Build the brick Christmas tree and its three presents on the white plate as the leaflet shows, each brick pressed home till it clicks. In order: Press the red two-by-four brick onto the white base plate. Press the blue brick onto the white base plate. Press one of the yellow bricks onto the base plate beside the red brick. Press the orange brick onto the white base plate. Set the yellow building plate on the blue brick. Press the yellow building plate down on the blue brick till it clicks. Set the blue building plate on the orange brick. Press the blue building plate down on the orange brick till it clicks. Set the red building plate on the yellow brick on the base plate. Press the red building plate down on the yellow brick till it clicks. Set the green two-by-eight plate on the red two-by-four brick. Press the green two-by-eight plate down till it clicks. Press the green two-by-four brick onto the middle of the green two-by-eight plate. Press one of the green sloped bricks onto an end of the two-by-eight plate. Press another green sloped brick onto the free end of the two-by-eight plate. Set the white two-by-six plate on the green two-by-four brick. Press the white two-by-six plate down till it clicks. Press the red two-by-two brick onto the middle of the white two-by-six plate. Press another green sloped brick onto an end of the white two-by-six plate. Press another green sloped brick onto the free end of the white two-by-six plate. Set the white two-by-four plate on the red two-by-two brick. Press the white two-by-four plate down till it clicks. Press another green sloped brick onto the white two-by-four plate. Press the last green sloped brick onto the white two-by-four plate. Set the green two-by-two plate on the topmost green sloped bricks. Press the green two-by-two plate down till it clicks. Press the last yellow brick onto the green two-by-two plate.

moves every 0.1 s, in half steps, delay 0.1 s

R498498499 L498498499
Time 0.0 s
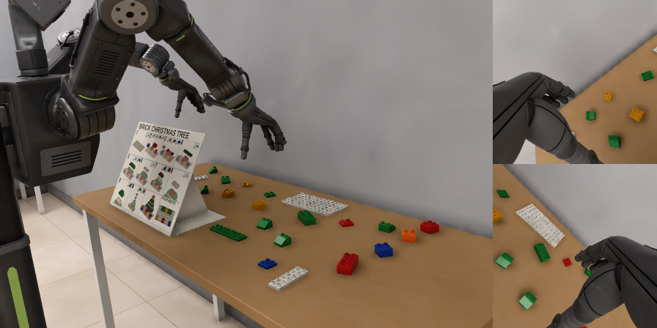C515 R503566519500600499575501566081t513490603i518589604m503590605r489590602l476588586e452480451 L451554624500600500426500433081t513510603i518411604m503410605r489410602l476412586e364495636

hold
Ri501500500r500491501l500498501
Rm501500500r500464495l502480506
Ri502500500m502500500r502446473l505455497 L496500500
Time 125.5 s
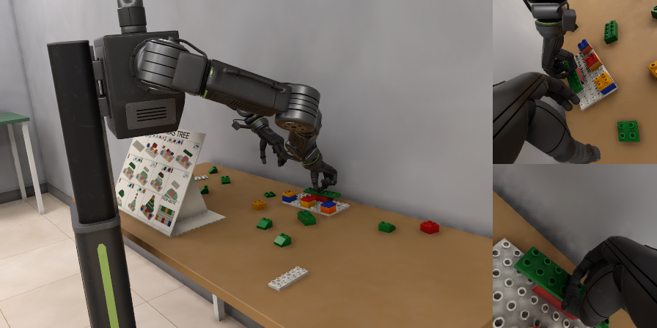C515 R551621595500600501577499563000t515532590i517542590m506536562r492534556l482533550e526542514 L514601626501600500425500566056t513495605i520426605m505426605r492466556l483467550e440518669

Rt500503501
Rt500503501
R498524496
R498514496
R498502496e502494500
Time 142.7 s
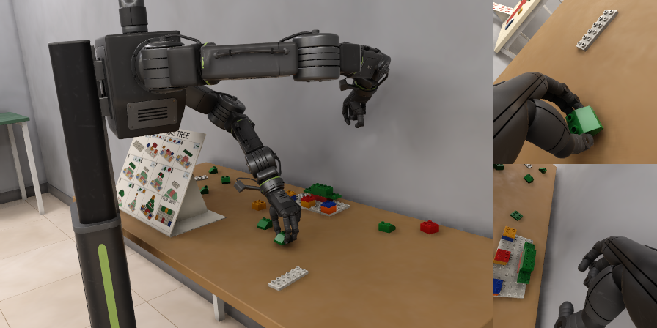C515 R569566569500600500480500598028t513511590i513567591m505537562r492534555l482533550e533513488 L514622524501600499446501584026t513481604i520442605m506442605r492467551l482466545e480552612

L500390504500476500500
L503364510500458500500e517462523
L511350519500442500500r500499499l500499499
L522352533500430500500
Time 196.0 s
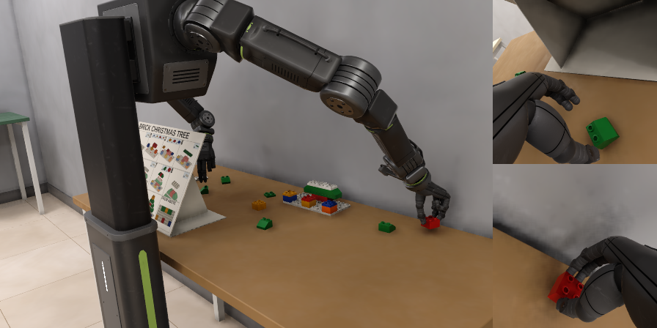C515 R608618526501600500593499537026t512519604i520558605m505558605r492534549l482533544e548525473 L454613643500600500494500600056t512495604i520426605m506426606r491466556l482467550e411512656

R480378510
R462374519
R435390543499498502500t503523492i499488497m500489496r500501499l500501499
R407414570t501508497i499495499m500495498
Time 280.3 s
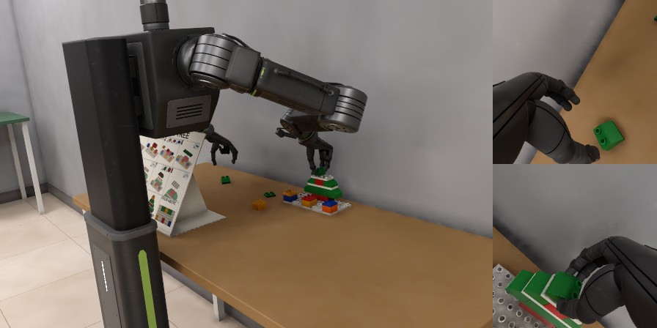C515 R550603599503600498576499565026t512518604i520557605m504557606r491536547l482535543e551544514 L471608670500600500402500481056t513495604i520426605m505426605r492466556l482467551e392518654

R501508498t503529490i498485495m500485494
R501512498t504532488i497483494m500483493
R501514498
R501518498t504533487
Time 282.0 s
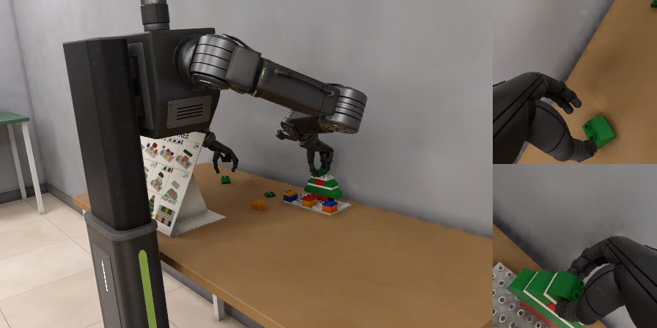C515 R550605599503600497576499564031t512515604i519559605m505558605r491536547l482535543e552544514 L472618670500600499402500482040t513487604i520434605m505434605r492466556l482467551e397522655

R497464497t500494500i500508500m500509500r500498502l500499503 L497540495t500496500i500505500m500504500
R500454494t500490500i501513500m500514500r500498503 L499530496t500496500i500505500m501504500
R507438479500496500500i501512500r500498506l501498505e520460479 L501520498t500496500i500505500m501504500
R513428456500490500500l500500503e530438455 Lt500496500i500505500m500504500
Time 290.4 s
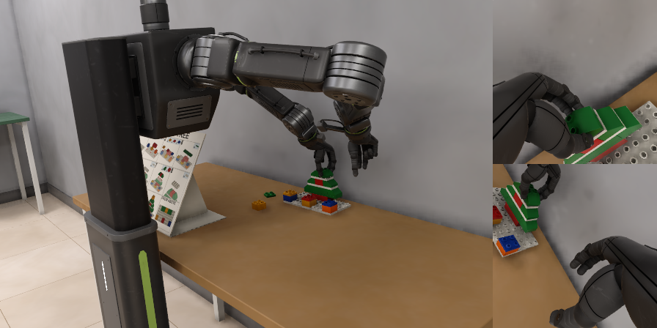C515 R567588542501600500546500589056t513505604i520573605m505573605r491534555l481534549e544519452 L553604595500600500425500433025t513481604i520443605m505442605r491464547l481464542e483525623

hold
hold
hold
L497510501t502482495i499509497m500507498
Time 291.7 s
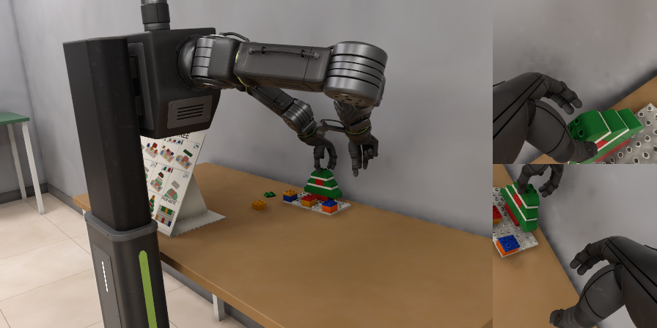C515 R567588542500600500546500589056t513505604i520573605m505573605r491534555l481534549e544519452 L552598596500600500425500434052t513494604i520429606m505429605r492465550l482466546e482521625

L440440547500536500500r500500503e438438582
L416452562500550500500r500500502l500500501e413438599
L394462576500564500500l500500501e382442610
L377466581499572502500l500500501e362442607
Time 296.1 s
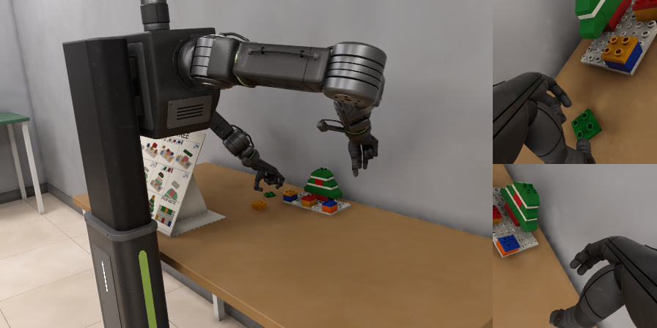C515 R567588542501600499546500589056t513505604i520573605m505573605r491534555l481534549e544519452 L510626622500600500404500471029t513489591i513432591m505463563r492467556l482467550e440537652

L496528499
L498520499500500500500
L498512499
hold
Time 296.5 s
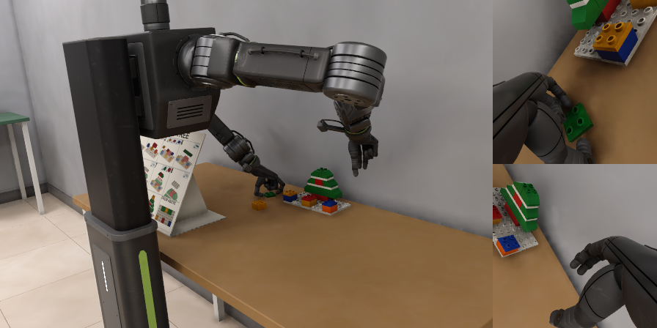C515 R567588542501600499546500589056t513505604i520573605m505573605r491534555l481534549e544519452 L510629622500600500404500471028t513489590i513432591m505463563r492467556l482467550e440538651

hold
hold
L498508499t501495500i501505500
hold
hold
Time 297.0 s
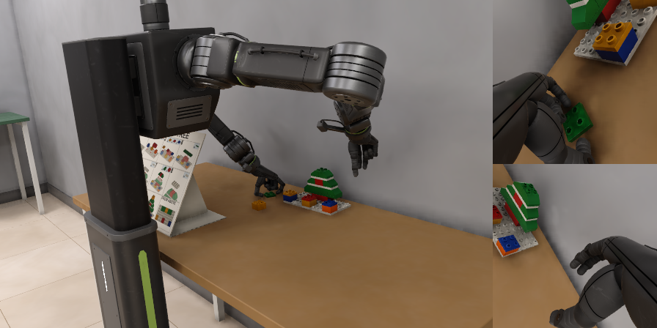C515 R567588542501600500546500589056t513505604i520573605m505573605r491534555l481534549e544519452 L510629621500600500404500471027t513488590i513434591m505463563r492467556l482467550e441538651

L497508501t501496500i500504501
Li500504501
Li500504501
Lt501498500i500504501
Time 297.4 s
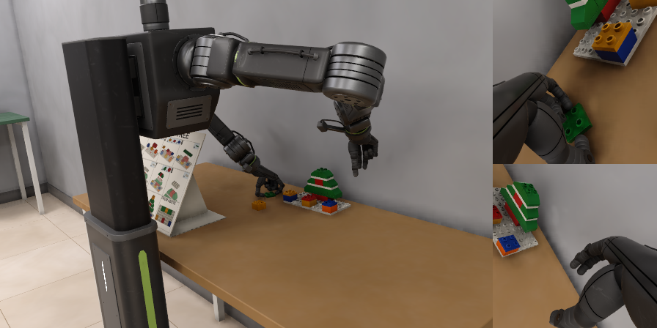C515 R567588542500600500546500589056t513505604i520573605m505573605r491534555l481534549e544519452 L510629621500600500404500471021t513484590i514438590m505463563r492467556l482467550e441538651

Lt501497500
Li501504501
Lt500499501i500499501
Lt500496500i500504500m500500499r500500499l500500499
Lt500492498i501508498m500500497r500500497l501500498
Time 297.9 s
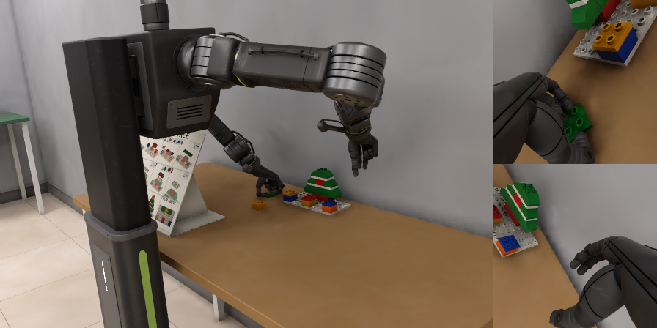C515 R567588542501600500546500589056t513505604i520573605m505573605r491534555l481534549e544519452 L510629621500600500404500471017t514482590i514441590m505463562r492467555l482467550e441539651

Lt501489497i502511496
Lm500500497l501500498
L496498501t501489497i502512496m500500497r500500498l501500498
L496488501r500500498
L497478501t501489497m500500497r500500498l500500498
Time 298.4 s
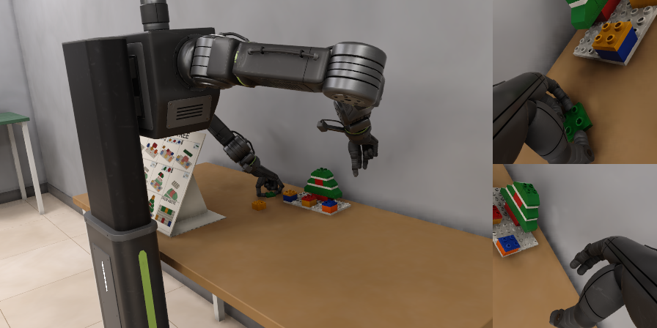C515 R567588542501600499546500589056t513505604i520573605m505573605r491534555l481534549e544519452 L510629621500600500404500471016t514481590i515441590m505463558r492467552l483467547e440538651

L498468499
L498458499m500500497r500500498l500500498
L498454499
L498464499
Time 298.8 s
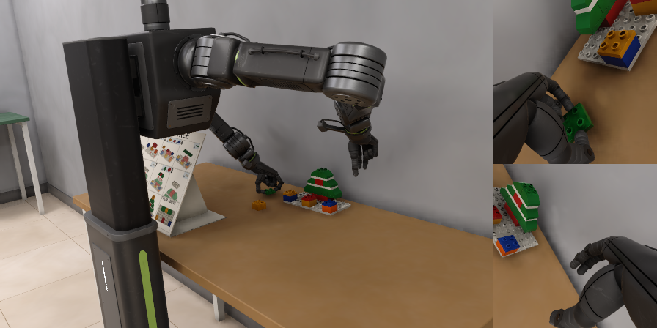C515 R567588542501600500546500589056t513505604i520573605m505573605r491534555l481534549e544519452 L510625622500600500404500471016t514481591i514442591m505463555r492467550l482467545e439535652

Lm500499498r500499498l500499499
L498490499
hold
hold
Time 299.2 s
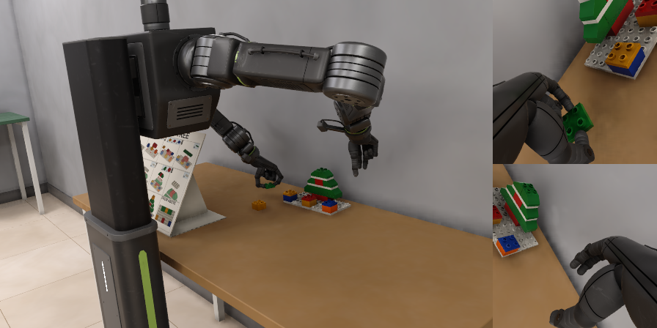C515 R567588542500600499546500589056t513505604i520573605m505573605r491534555l481534549e544519452 L510621622500600500404500471017t514481591i514442591m505462553r492466548l482466544e439534653

hold
Lr499499499l500499499
hold
hold
L500500500
Lr500499500
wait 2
L501466498500492500500e504478506
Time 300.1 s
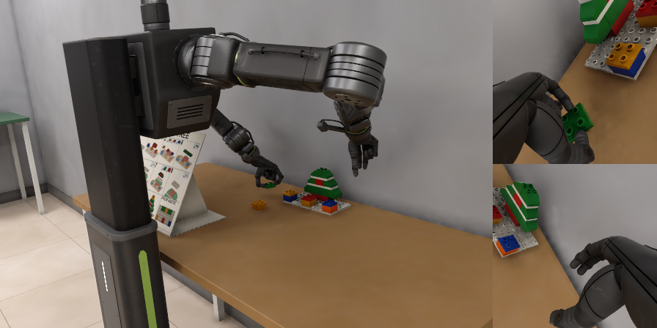C515 R567588542500600499546500589056t513505604i520573605m505573605r491534555l481534549e544519452 L510621622499600500404500471017t514481591i514442591m505462553r491464547l482465543e439534653

L503432497500484500500e506462508
L510402495500472500500e509452510
L520390490500462500500e521450505
L537390485499456502500e544454496
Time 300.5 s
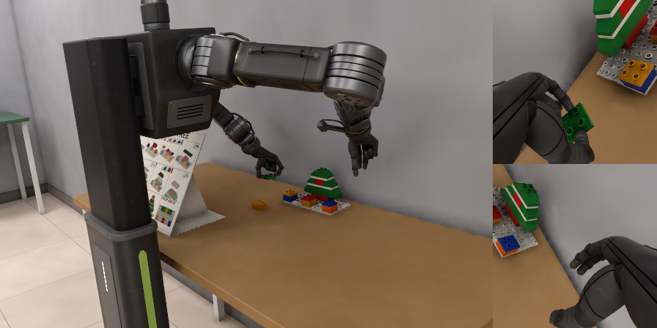C515 R567588542501600499546500589056t513505604i520573605m505573605r491534555l481534549e544519452 L512609621500600500409500459016t514481591i514442591m505462553r491464547l482465543e440527654

L555398476497454501500e567464483
L574416464497458501500e588470471
L588434454497462501500e613460454
L597454444500470500500e627452437
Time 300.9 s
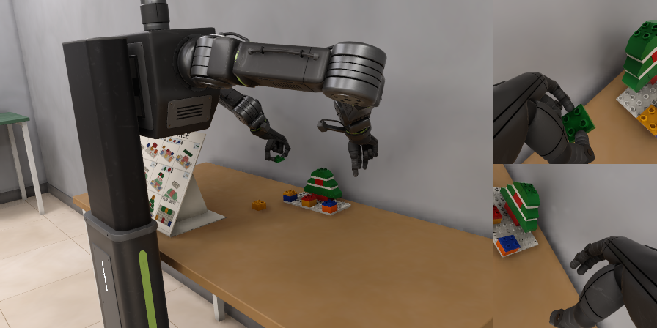C515 R567588542501600499546500589056t513505604i520573605m505573605r491534555l481534549e544519452 L522595617499600499420499439016t514481591i514442591m505462553r491464547l482465543e452522651

L599472439500480500500e624458428
L599488432t500488495
L596502429500498500500
L590514429498504499500
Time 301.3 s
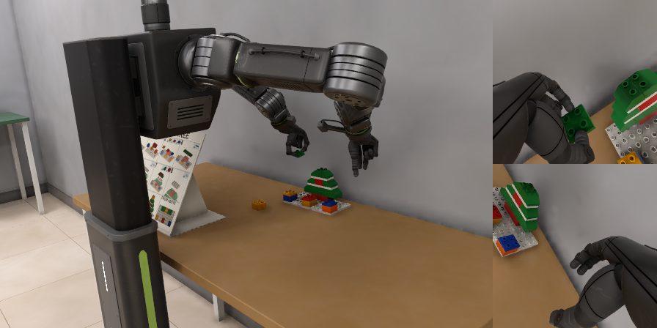C515 R567588542501600499546500589056t513505604i520573605m505573605r491534555l481534549e544520452 L538593607499600499426498433016t514481591i514442591m505462553r491464547l482465543e470518640

L578524432498508499500e567530426
L560536442e554532434
L542542457
L522536474
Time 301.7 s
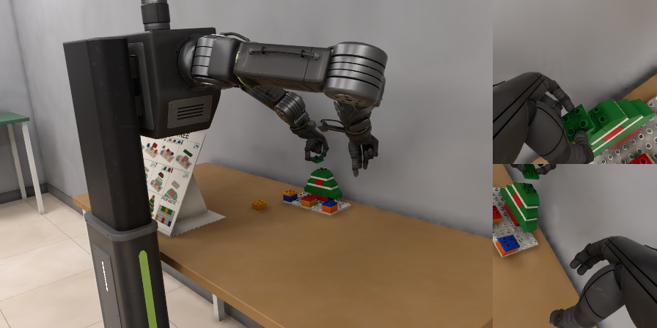C515 R567588542500600499546500589056t513505604i520573605m505573605r491534555l481534549e544519452 L549597597498600498424497435016t514481591i514442591m505462553r491464547l482465543e479522629

hold
hold
hold
L497500501501502498500
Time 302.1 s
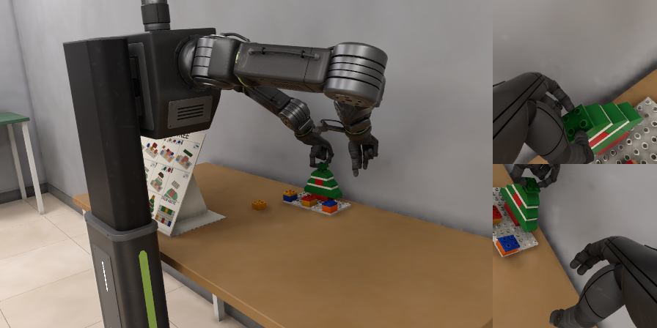C515 R567588542501600499546500589056t513505604i520573605m505573605r491534555l481534549e544519452 L550600596498600498424497435016t514481591i514442591m505462553r491464547l482465543e480524627

hold
hold
L497498503491500497500
L498498506481498494500
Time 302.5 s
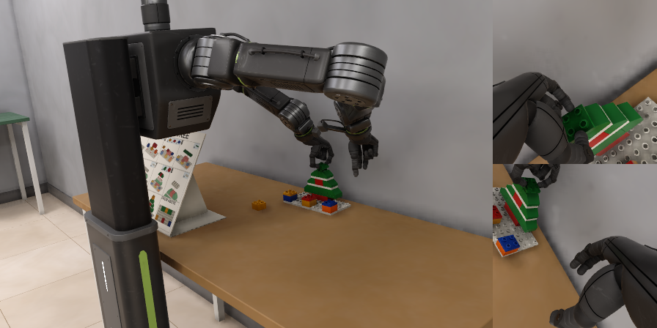C515 R567588542500600500546500589056t513505604i520573605m505573605r491534555l481534549e544519452 L550600596499600497423498436016t514481591i514442591m505462553r491464547l482465543e480524628

L497500508471498492500
L497500509471496492500
L499502510477498492500
L499506510
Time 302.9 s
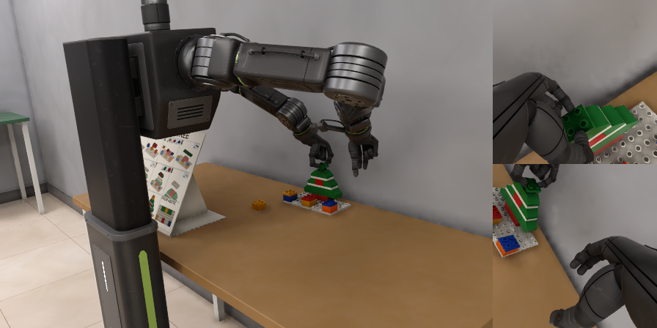C515 R567588542500600500546500589056t513505604i520573605m505573605r491534555l481534549e544519452 L551600596503599483424492436016t514481591i514442591m505462553r491464547l482465543e476526632

L499508508
L499508508
L497506508
L498506506
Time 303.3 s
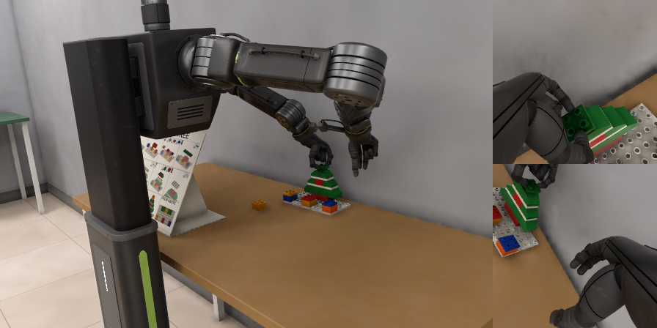C515 R567588542500600500546500589056t513505604i520573605m505573605r491534555l481534549e544519452 L551602598504598481424491436016t514481591i514442591m505462553r491464547l482465543e474527633

L499506504
L497506501
hold
hold
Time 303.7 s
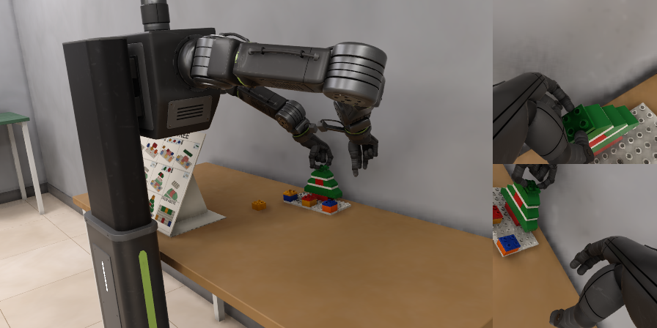C515 R567588542501600500546500589056t513505604i520573605m505573605r491534555l481534549e544519452 L551602598504598481424491436016t514481591i514442591m505462553r491464547l482465543e474528633

L497502501t500491496i501509497
L497500501t500497499i500503499
L497498501t500501500i500499500
L497496501504500501500t500502500
L498486499521500505500t500503500i500498500e524480479
L496478499537500508500t500503500i500497500
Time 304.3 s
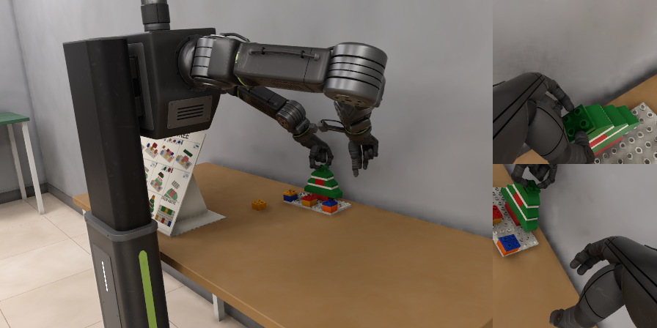C515 R567588542500600499546500589056t513505604i520573605m505573605r491534555l481534549e544520452 L551602598504599483424492436019t514483591i514440591m505462553r491464547l482465543e475527633

L497474497537500508500t499504500i499495500m500501502r500500501l500500501
L497476497t499502500m500500505
Lm500500506r500501505l500502504
Lm500500505r500501504l500501503
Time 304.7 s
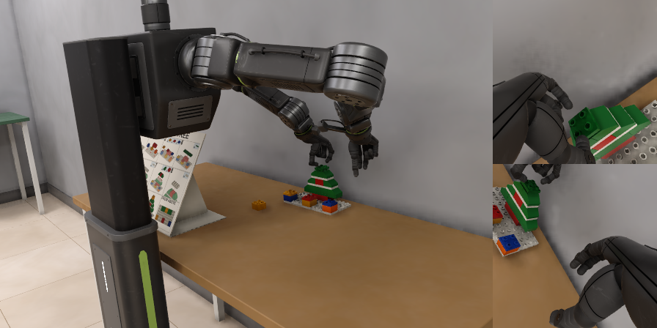C515 R567588541500600500546500589056t513505604i520573605m505573605r491534555l481534549e544519452 L551599598500600499424499435024t513486591i513436591m505463557r491465549l482466544e479523629

Lm500500504l501501505
Lm500501504r500500502
Ll501501502
Lr500500502l500500501
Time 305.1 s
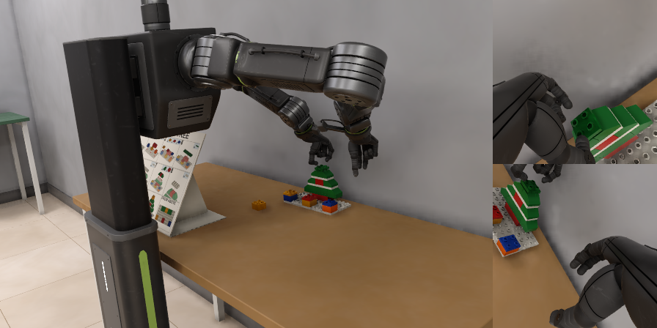C515 R567588542500600500546500589056t513505604i520573605m505573605r491534555l481534549e544519452 L551598598500600500424500435024t513486591i513436591m505464562r492466553l482467549e479523628

L497498501t501497500i500502501r500501503l500500501
Lt501495500i500505501l500500501
L497498501502500501500
Li501505500
L496500501i501505500
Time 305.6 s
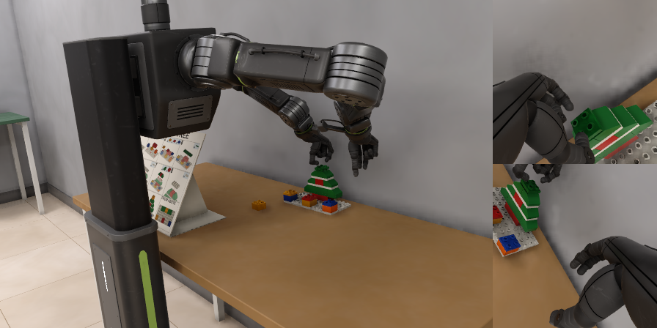C515 R567588542500600499546500589056t513505604i520573605m505573605r491534555l481534549e544519452 L551598598500600500424500435017t514482591i514440592m505464562r492467556l482467550e480523628

Lt501498500i501505500
L496502501t500497500i500505500
L497502501t500497500i500505500
Lt500496500i500505500
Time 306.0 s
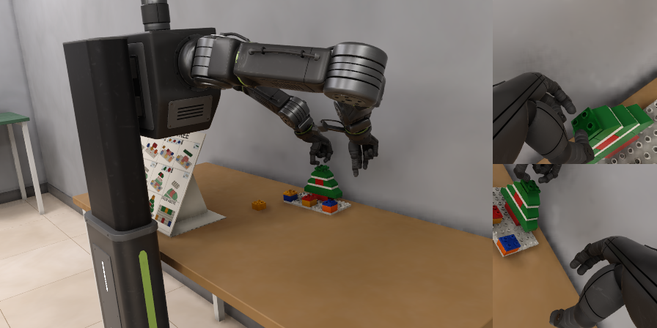C515 R567588542500600500546500589056t513505604i520573605m505573605r491534555l481534549e544519452 L551599599499600500424500435012t514479591i515446592m505464562r492467556l482467550e480523628

L498502499i501506500
L498502499t501496500i501506500
Li501506500
L497502501t500496499i500506499
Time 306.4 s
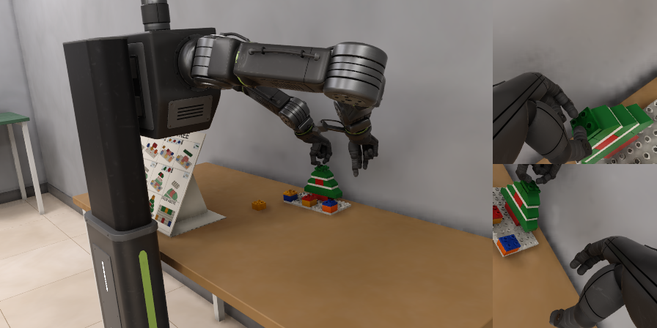C515 R567588542500600500546500589056t513505604i520573605m505573605r491534555l481534549e544519452 L551599598499600500424500435004t515475591i516453592m505464562r492467556l482467550e480524628

L497506501
L496512501t500496499
L496514501t500496500i500501500
L497516501t500496500i500501500
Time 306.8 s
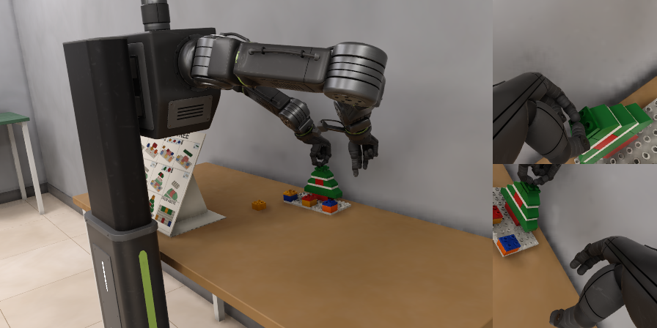C515 R567588542500600500546500589056t513505604i520573605m505573605r491534555l481534549e544519452 L551600599499600501424500435000t515471590i516457591m505464562r492467556l482467550e480525628

L496518501t500496500
L498522499t499496501
hold
L499514502
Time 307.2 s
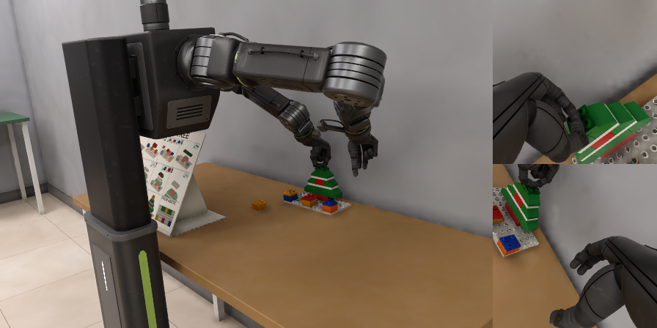C515 R567588541501600500546500589056t513505604i520573605m505573605r491534555l481534549e544519452 L551602598500600501424500435000t515467589i516457591m505464562r492467556l482467550e480526627

L499506502
L499498502
L499490502t499498501
L497482501t500497501e501484503
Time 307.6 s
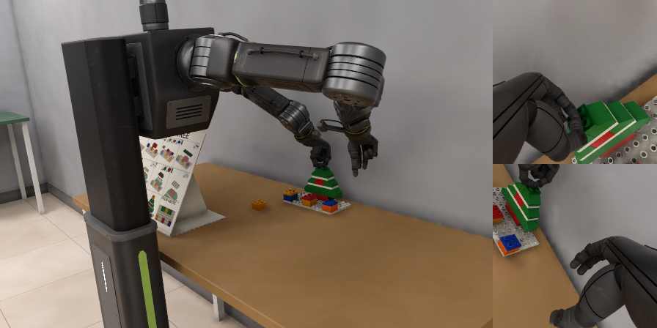C515 R567588542500600499546500589056t513505604i520573605m505573605r491534555l481534549e544520452 L551601598500600500424500435000t515466590i516457592m505464562r492467556l482467550e480526628

L496472501t500499499i501503498e501478504
L496466501501500498500t501494496i502508495m500500498r500500498l500500498e503476503
L496472499t502489493i503512492m500500497l501500498
Lt502488493i503512492r500500497
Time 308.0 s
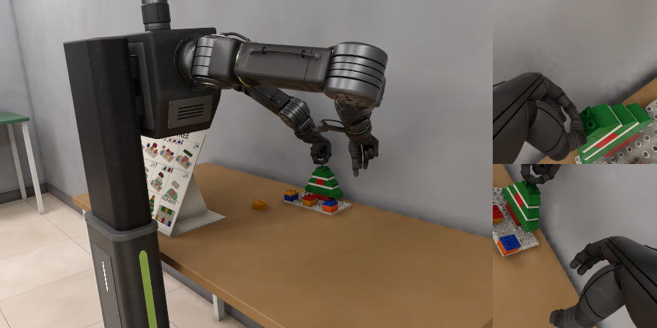C515 R567588542500600500546500589056t513505604i520573605m505573605r491534555l481534549e544519452 L551598599500600501424500435000t514466590i516457592m505464561r492467555l482467549e480522629

Lm500500497l501499498
Lm500500497r500500498l501500498
Lr500500498l500500498
Lt501493496i501507495m500500497r500500498l500500498
